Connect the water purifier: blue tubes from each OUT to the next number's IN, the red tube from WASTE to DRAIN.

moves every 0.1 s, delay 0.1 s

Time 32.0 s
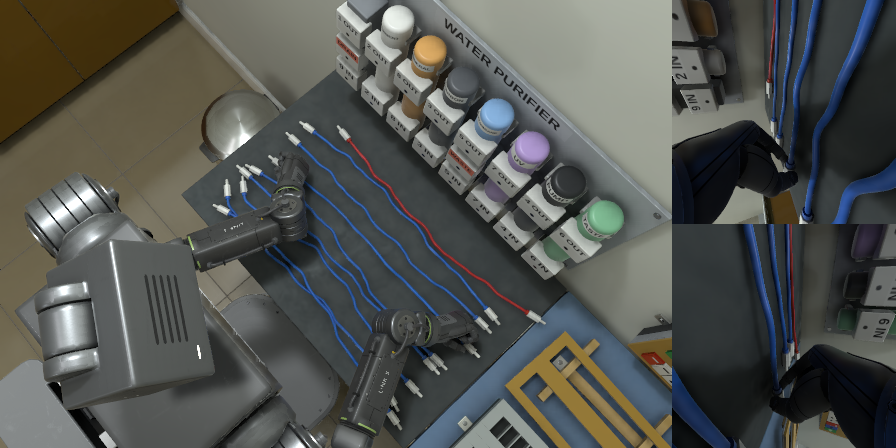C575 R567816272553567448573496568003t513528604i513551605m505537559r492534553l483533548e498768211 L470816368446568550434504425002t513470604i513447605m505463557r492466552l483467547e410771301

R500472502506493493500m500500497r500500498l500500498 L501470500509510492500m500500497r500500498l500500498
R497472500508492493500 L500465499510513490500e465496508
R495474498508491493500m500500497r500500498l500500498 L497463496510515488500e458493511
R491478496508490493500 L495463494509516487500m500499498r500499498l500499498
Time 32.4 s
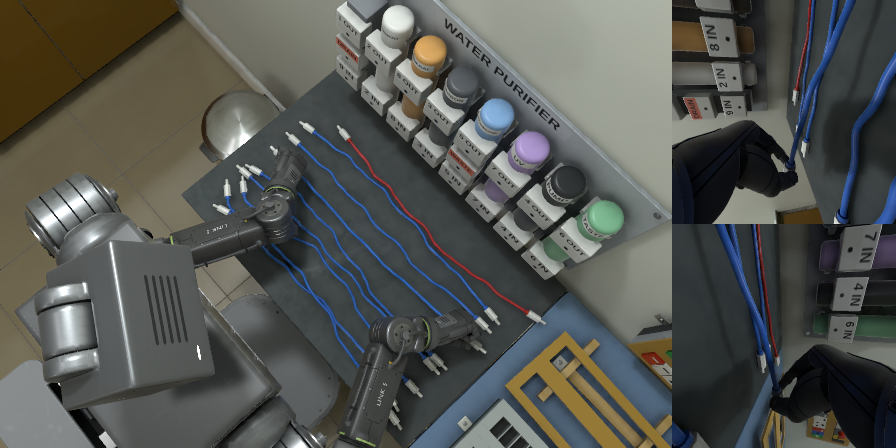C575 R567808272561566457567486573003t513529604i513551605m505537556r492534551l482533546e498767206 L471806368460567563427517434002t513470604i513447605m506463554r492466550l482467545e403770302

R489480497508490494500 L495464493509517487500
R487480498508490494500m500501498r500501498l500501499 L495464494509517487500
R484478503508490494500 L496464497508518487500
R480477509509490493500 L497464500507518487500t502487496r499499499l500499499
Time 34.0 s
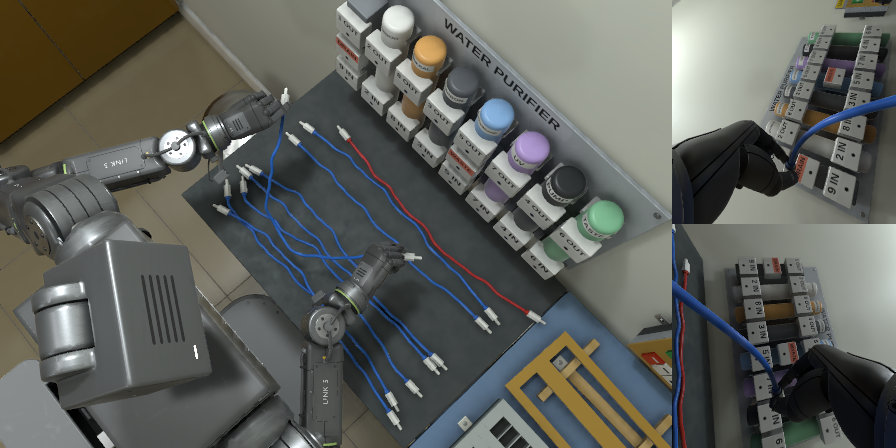C575 R527779313578555531507444582003t513528604i513551605m505538553r491535547l482535543e493768205 L475757376561550561431571512003t513470604i513447605m506462553r491465547l482465543e362745328

R464510551501478505500 L501482506498516500500
R465511551501478505500 L501482506498516500500
R465512551501478505500 L502483505497516501500
R465512550501478505500 L502483505497516501500
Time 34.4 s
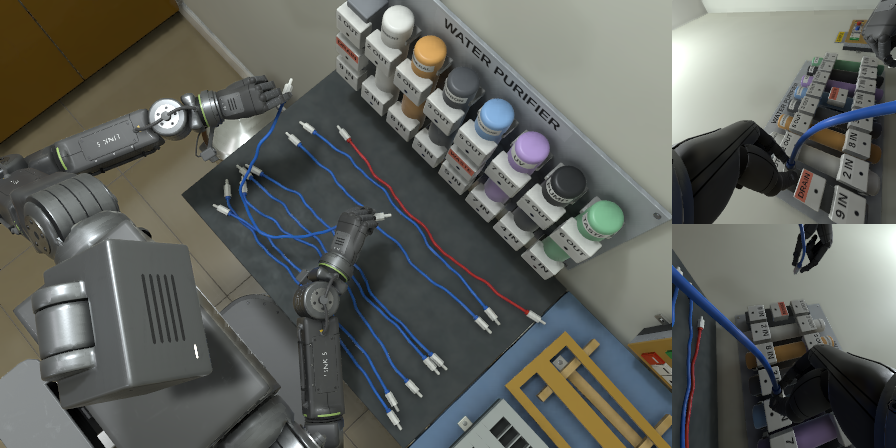C575 R516782330566557548491443582003t513528604i513551605m505538553r491535547l482535543e495769213 L476752378571551549433571522003t513470604i513448605m506462553r491465547l482465543e362744331

R465512551501478505500 L502483505498516501500e508498516
R467512551501478505500 L502483506498516500500
R469511552501478505500 L504483507498516500500
R474511553500477505500 L507484509497517500500
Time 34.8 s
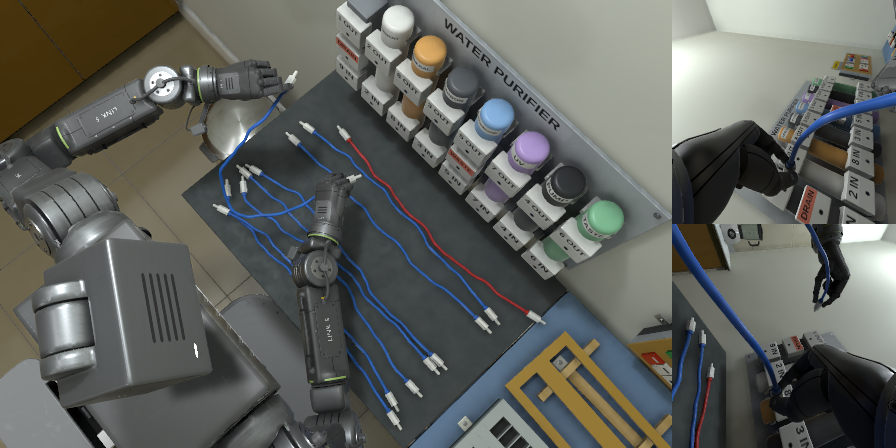C575 R503786349549560564473441576003t513528604i513551605m505538553r491535547l482535543e499769228 L477747380578553532438571533003t513470604i513448605m506462553r491465547l482465543e365743337

R485508554500477505500 L513487514498518501500
R500506553500477504500 L519491520498519501500
R518501547500480503500 L526496527499517501500
R531496538500484502500 L531501530500515500500
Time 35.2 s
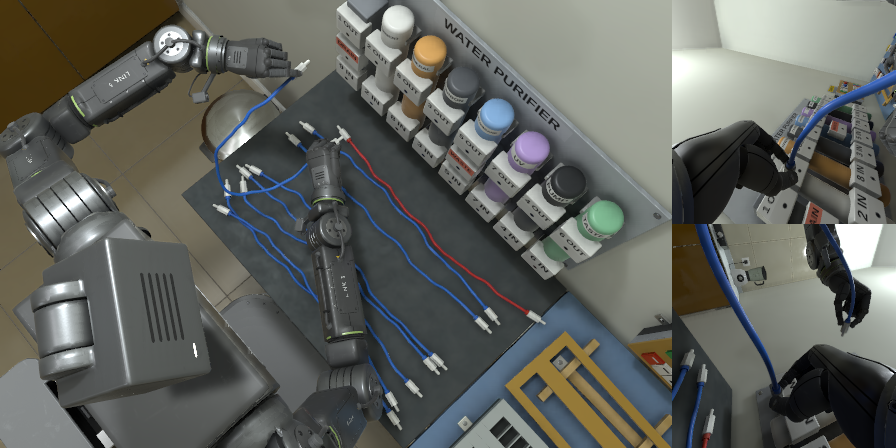C575 R497789369527561575456439566003t513528604i513551605m505538553r491535547l482535543e506765246 L482743385583555512446572544003t513470604i513448605m506462553r491465547l482465543e373742347

R533490528500489502500 L530504528500511500500
R527488520500493501500 L527504523501507500500
R518489512500496501500 L519503516501504500500
R511492507500497500500 L512502510
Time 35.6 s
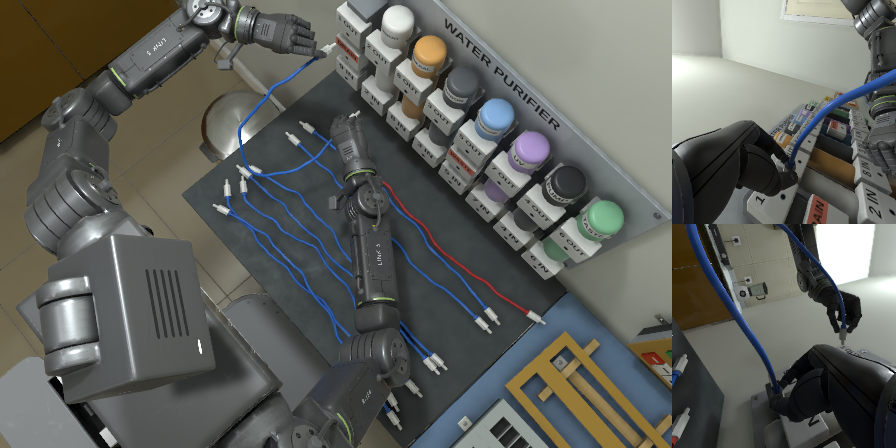C575 R507787380515561577449438559003t513528604i513551605m505538553r491535547l482535543e515755260 L493745395584555501453572551003t513470604i513448605m506462553r491465547l482465543e390742358

L506501504500501500500
R502498500
hold
hold
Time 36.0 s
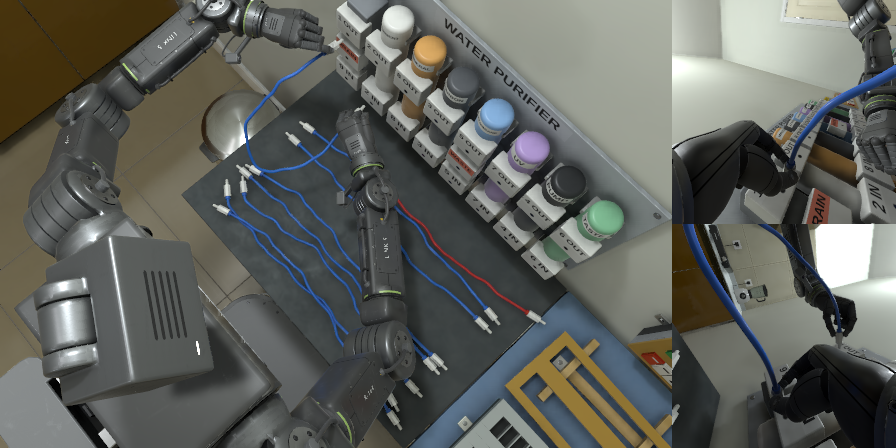C575 R509785381514561578447438558003t513528604i513551605m505538553r491535547l482535543e517753262 L495745397584554499454572551003t513470604i513448605m506462553r491465547l482465543e396742361

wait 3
R501499498 L500498498t503487495r500499500
hold
hold
L500499498
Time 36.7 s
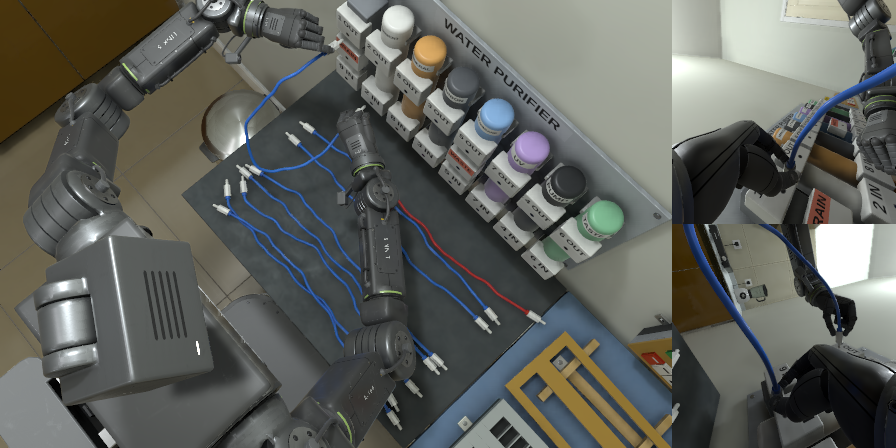C575 R510785381514561578447438558003t513528604i513551605m505538553r491535547l482535543e517753262 L495745397584555499454572551003t513470604i513447605m506462553r491464547l482465543e395742361

hold
hold
hold
hold
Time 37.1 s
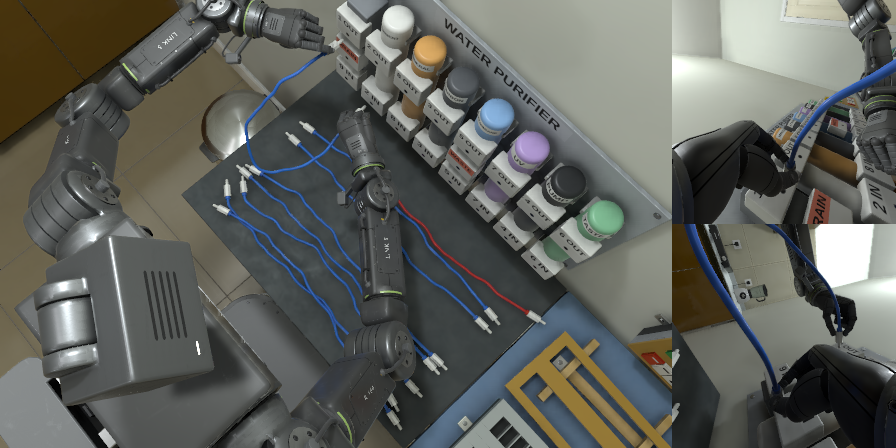C575 R510785381514561578447438558003t513528604i513551605m505538553r491535547l482535543e517753262 L495745397584554499454572551003t513470604i513447605m506462553r491464547l482465543e395742361

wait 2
R500499499501502500500
R501499500501504499500
R502499501501506499500 L501499499501498499500
R502499502502508498500 L503500501503497498500
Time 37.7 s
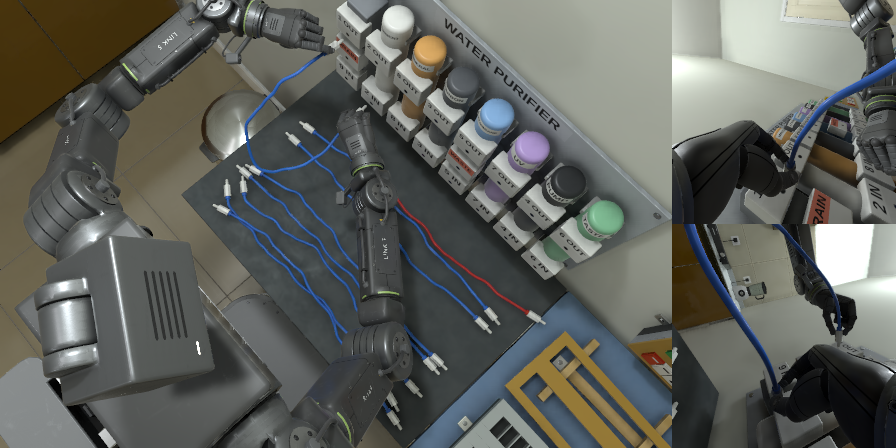C575 R510785382517561577449438560003t513528604i513551605m505538553r491535547l482535543e516754262 L496745397584554500453572551003t513470604i513447605m506462553r491464547l482465543e395742361

R503499502502507499500 L505500503503496497500
R504499503501506499500 L506500504503497497500
R504499503 L506500503
R504499502 L506500502
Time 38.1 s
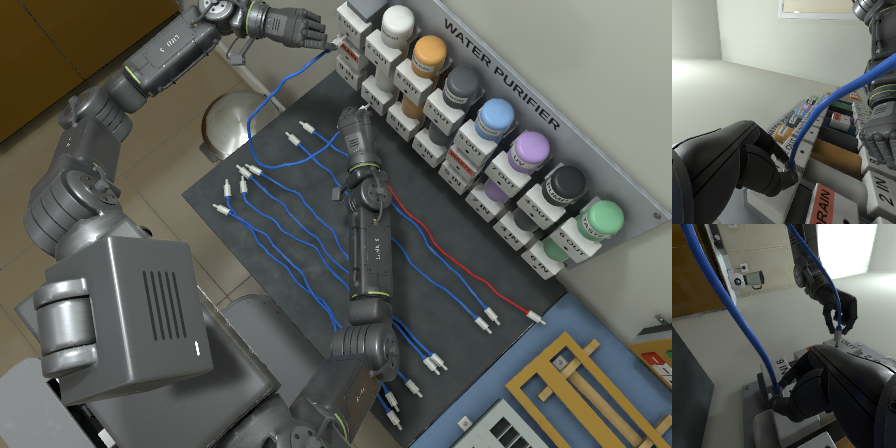C575 R511785383523559577453438562003t513528604i513551605m505538553r491535547l482535543e512755263 L497745399586552505454572552003t513470604i513447605m506462553r491464547l482465543e397743360

hold
L501499500
R500499499t502514495i502489497r500501499
hold
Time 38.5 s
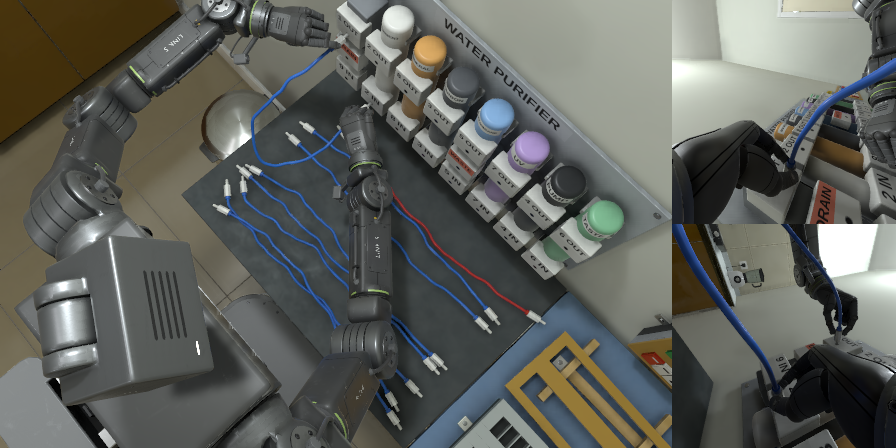C575 R512785384524559577453438563003t513528604i513551605m505538553r491535547l482535543e511755263 L498745399586551505454572552003t514470604i513447605m506462553r491464547l482465543e398744360

hold
hold
hold
hold
R501498499499499501500t502516494i502484494 L501499499t502484494i502515495
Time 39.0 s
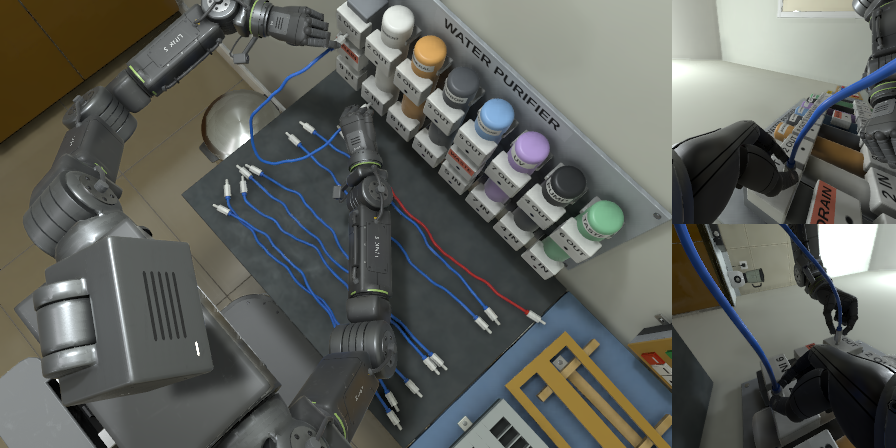C575 R512786384524559577453438563003t513529604i514552605m505538553r491536547l482535543e511755264 L498745399586551505454572552003t514470604i513447605m506462553r491464547l482465543e398744360

R503498499499497502500t504526487i504475487m500500501r500500501 L501499499500501500500t504474487i505525488m500500501l500500501
R504499500499497501500t504531483i505470483 L502500501t505469483i506530484
R505501500500497500500t505532483i506469483e507493506 L504501502501501499500
R506501502m500500499r500500499 L505501504501502499500m500500499
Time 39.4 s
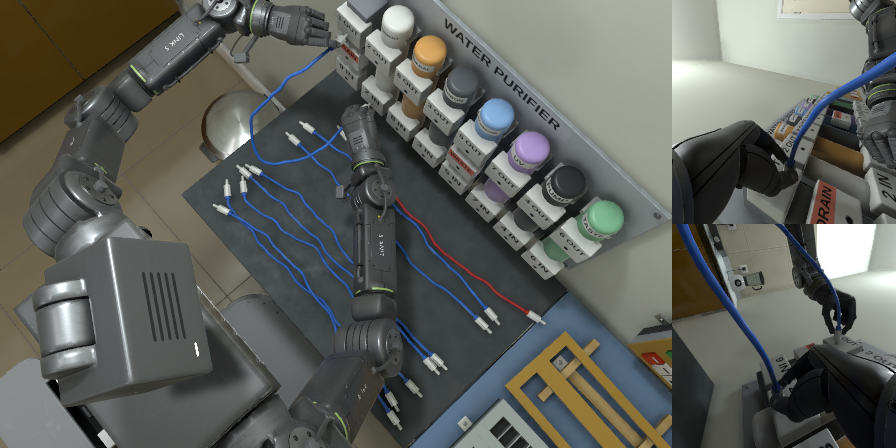C575 R513785384521561577452438562002t513530604i514551605m505538553r491536548l482535543e513754264 L499745400586551504455572553001t514469604i513448605m506462553r491464547l481465543e399743361

R508502503501498499500 L506502505501502499500
R509502504 L507502505501501499500t503470484l500500499
R509502505 L507502505
R507501504500500500500 L504501502499498501500
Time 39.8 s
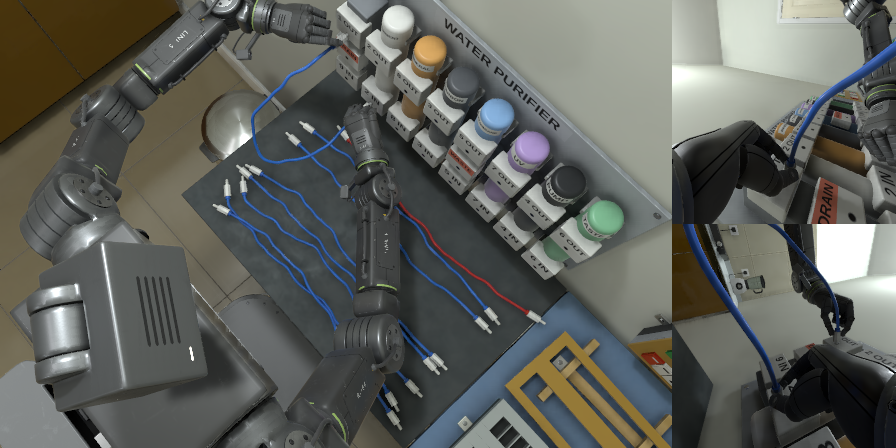C575 R514785385519559578450438560002t515530604i513551605m505538552r492536547l482535543e514752267 L500746401587549503457572555001t515469604i513448605m506462552r491464547l481465543e403743361

R507501503500500499500e503494506 L502499499499497502500
R509502504500499499500e504492508 L503500500
R511502506501498499500t501531483e502490511 L504501501
R513503506501498498500e500490513 L504502502499499501500
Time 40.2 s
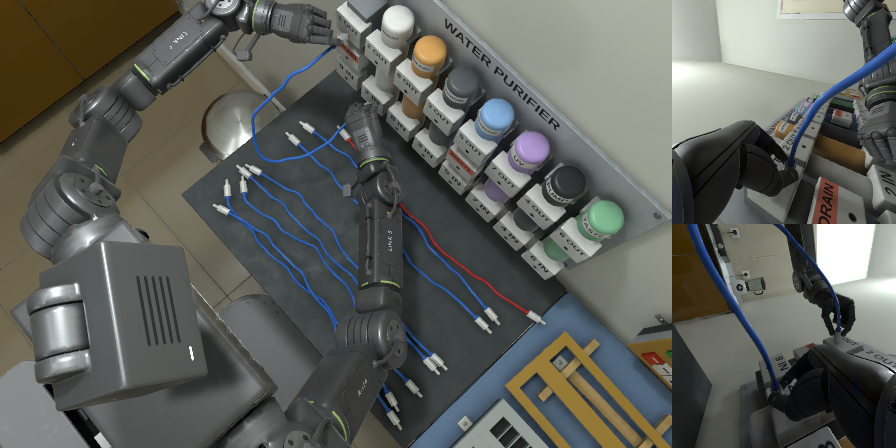C575 R514785385519559579448438559001t517530604i513551605m505538552r492536547l482535543e515750268 L500745401586551505455572553001t514469604i513448605m506462552r491464547l481465542e402743361

R514503507501498498500e499490514 L505503502
R514503507e499490513 L505503503
R512503507e499492510 L505503503500500500500t503470483i507531483
R506502503498505502500e501500500 L505502504501502499500
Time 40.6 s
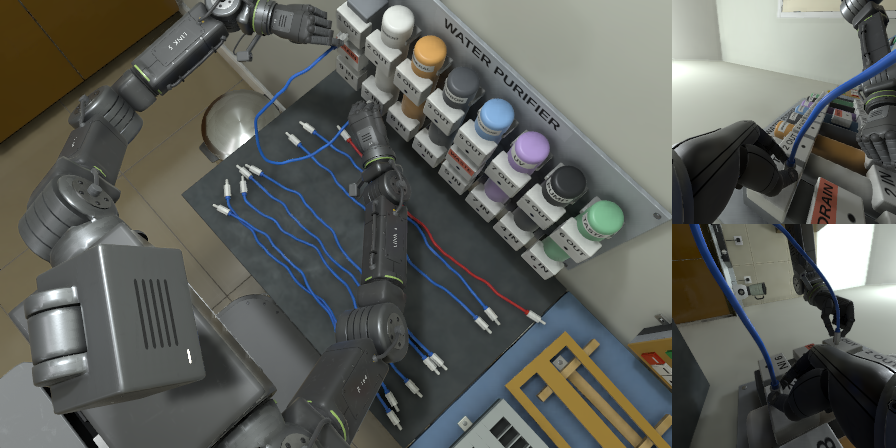C575 R516785386517557581445438556001t518531604i513551605m505538552r492536547l482535543e515748271 L500745401586551505455572553001t514469604i513448605m506462552r491464547l481465542e402743361

R501502501496509505500e501506492 L505501506502503498500
R501502501496508505500 L507502508502504498500
R502503502497505503500 L509502509502503498500
R504503503t503531483i507469483 L511503509502502498500t500471484i506531483
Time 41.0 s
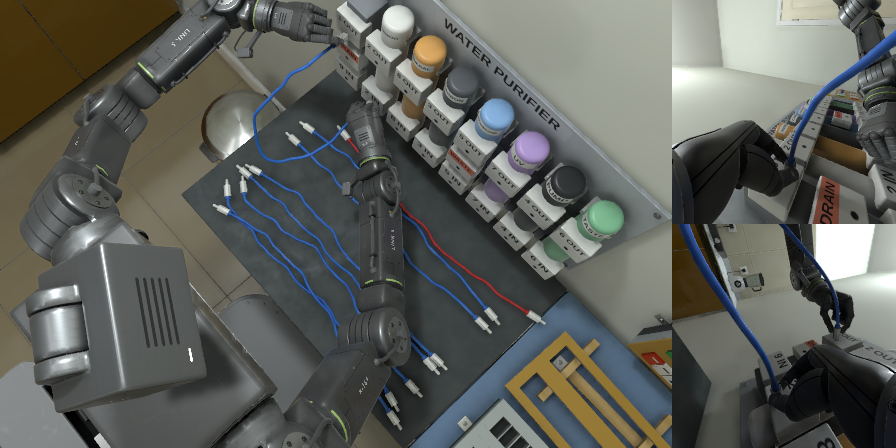C575 R515785386520560577452437561001t515530604i513551605m505538552r492536547l482535543e516749268 L500745402588548502459572557001t516468603i513448605m506462552r491464547l481465542e405743362

R505503503 L512503510502502498500t501470483i506530484
R506503503 L510504509
hold
R504502501 L505502502498496503500
